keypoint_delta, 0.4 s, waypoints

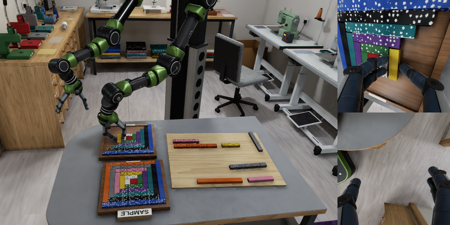R -465 732 1200, -12 98 -17, -80 -19 -57, 126, tips 0 -75 146, 12 74 147, -12 74 147. L -209 788 1050, 35 94 3, -93 35 -9, 24, tips 0 20 146, 12 -20 147, -12 -21 147. Base. Camera 828, 2 52 85, 100 -4 0

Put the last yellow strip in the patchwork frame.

R500500500500500500500500499 L524473500496501499505498500t500501500i500500500m500500500 B501500500
